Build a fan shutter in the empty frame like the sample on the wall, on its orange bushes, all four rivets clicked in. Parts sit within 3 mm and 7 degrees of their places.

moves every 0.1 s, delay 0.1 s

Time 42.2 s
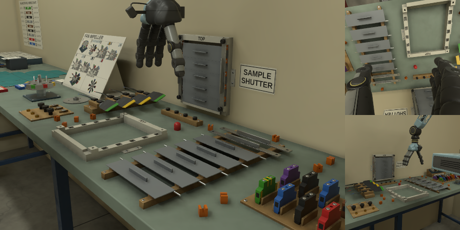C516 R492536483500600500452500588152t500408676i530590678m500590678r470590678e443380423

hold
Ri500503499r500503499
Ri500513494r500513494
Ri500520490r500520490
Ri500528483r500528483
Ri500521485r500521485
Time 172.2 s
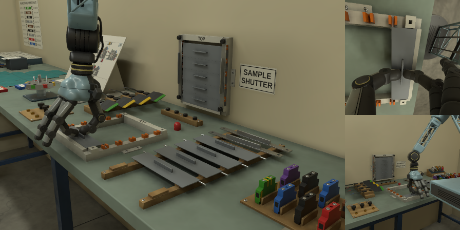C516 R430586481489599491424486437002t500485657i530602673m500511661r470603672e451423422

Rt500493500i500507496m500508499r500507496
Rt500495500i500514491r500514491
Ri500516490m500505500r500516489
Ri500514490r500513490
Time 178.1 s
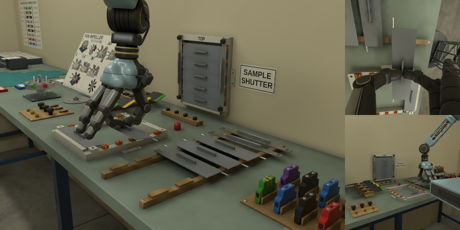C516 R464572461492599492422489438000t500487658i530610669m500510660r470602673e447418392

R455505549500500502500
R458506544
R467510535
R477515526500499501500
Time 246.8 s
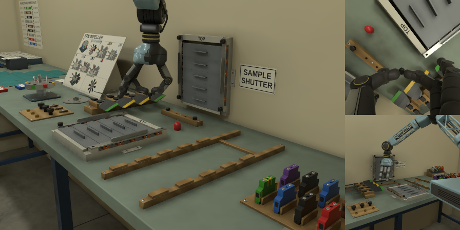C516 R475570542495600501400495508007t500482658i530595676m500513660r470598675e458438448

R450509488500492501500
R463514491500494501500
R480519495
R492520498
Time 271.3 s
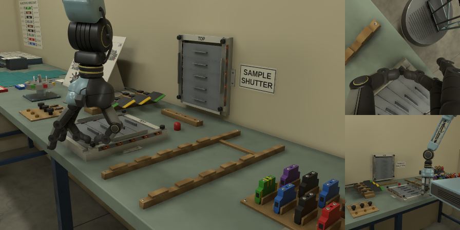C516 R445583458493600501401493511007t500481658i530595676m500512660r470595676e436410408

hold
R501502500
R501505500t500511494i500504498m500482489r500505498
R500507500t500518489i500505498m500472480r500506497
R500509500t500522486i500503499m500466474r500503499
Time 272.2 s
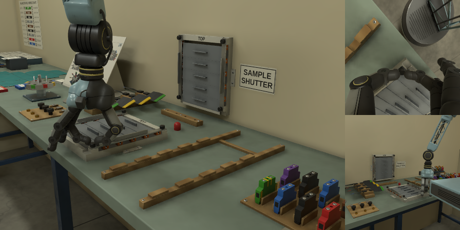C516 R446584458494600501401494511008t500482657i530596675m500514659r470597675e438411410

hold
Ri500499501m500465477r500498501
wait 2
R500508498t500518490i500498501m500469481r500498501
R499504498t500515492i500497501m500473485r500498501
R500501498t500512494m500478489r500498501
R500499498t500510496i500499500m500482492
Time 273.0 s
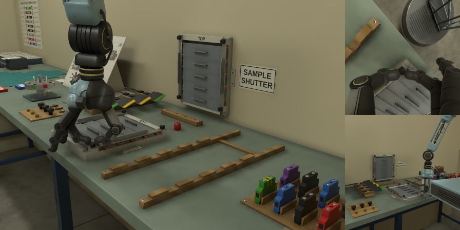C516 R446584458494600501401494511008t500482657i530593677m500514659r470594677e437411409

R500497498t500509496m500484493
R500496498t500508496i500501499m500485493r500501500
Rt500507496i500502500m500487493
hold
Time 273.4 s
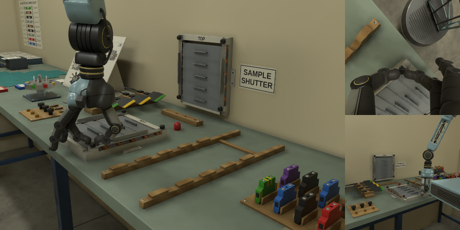C516 R446584458494600501401493511007t500482658i530593677m500513661r470593677e437410409

Rt500506496i500501500m500488492
hold
Rm500489493r500500499
hold
Rt500504497m500492495
Rt500501499m500497498r500501500
R500500499t500499500m500501500r500500501
R500501499
Rt500498500m500501500
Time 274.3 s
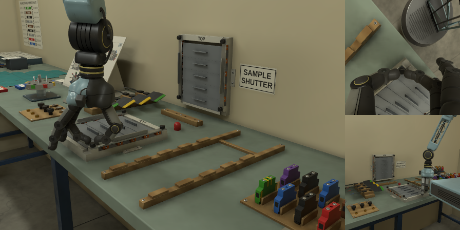C516 R446583458493600501401493511007t500482658i530594677m500513662r470595676e437410408

Rm500502500
Rt500496500m500504500
Rt500494500i500510495m500508500r500510495
R500499500t500499500i500517491m500502499r500517491
R500494500t500498500i500517490m500503499r500522486
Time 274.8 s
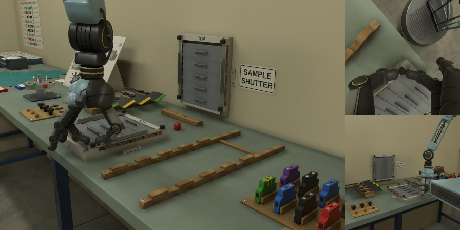C516 R446584458493600501401493511015t500478658i530596676m500517661r470596676e437410409

R500487500t500496500i500516489m500504499r500519486
R500474502t500492500i500514489m500508499r500513490
R499464506500501500500t500489501i500511491m500510500r500509493
R498460518500504500500t500488501m500511500
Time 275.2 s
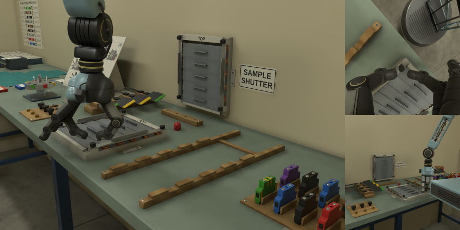C516 R446578458494600501401494511024t500474658i530617663m500523660r470619661e432407405

R496463532500508500500t500488506i500504497m500511504
R496468547500511501500t500488511m500512509r500501499
R494473554500512501500t500489514m500511513
R494477556500513501500t500492512m500509512
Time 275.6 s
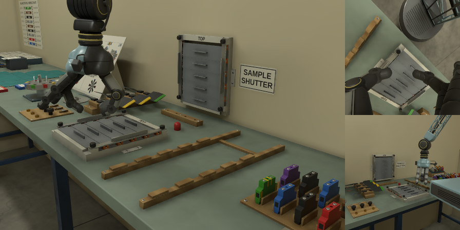C516 R444563469494600501402494520052t500461664i530625657m500536665r470624657e421402405

R494478554500512500500t500496506
R495481547500511500500
R496484539501509500500t500501499
R497488529501507500500
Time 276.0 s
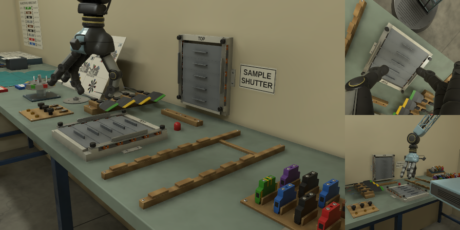C516 R442553493494600501408494539070t500452675i530625657m500546676r470625657e420402415

R498491520501505500500t500501499
R499496510t500500499
R500498504
Rt500499500
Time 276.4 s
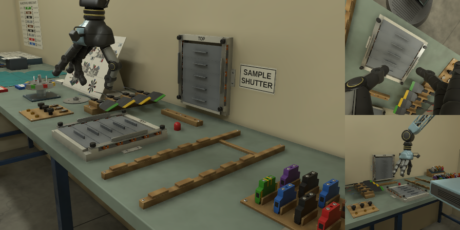C516 R441550500495600502410494544069t500453674i530625657m500546676r470625657e420402417

R500500500
hold
hold
hold
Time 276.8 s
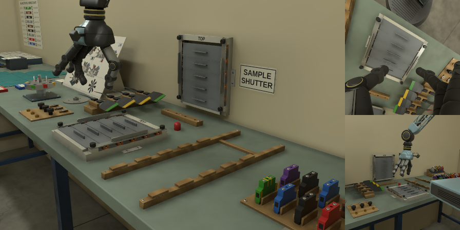C516 R441550500494600503410494544070t500452674i530625657m500546676r470625657e420402417

hold
hold
hold
hold
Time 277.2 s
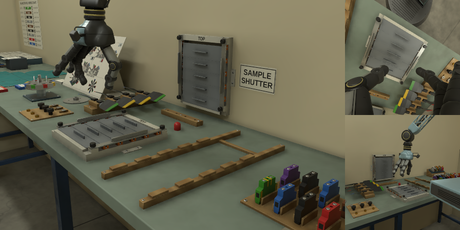C516 R441550500494600503410494544070t500452674i530625657m500546676r470625657e420402417

hold
hold
hold
hold
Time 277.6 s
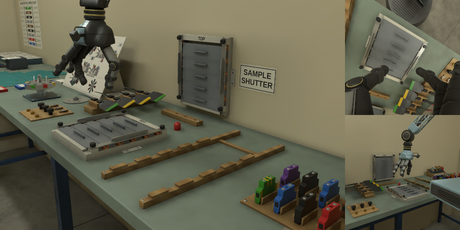C516 R441550500494600503410494544070t500452674i530625657m500546676r470625657e420402417

done
